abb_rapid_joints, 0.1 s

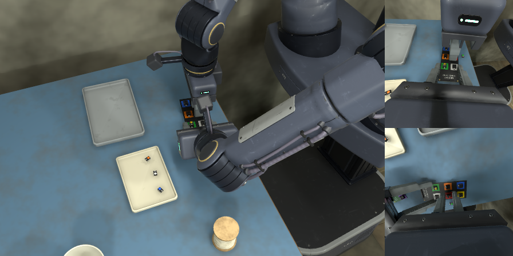R joints -45 44 -29 101 2 47 37, 441 -49 822, 0 0 -100, -28 -96 0, 17. L joints -3 52 0 91 40 59 51, 464 -6 816, -23 -79 -57, -96 28 0, 42. Torso joints 423. Camera 736 463 1511, -30 -53 -79, -88 47 1
T_ROB_R: MoveAbsJ [-44.7,44.0,-29.0,100.7,1.5,46.8,36.8], vmax, fine, tool0;
T_ROB_R: g_MoveTo 16.9;
T_ROB_L: MoveAbsJ [-2.6,51.7,-0.2,91.1,40.5,58.8,50.6], vmax, fine, tool0;
T_ROB_L: g_MoveTo 41.6;
Set_torso [423.3];

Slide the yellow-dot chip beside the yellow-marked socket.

T_ROB_R: MoveAbsJ [-45.0,44.2,-28.9,98.8,1.6,48.6,37.2], vmax, fine, tool0;
T_ROB_L: MoveAbsJ [-2.9,52.4,-0.7,91.3,39.9,57.6,50.6], vmax, fine, tool0;
Set_torso [422.4];
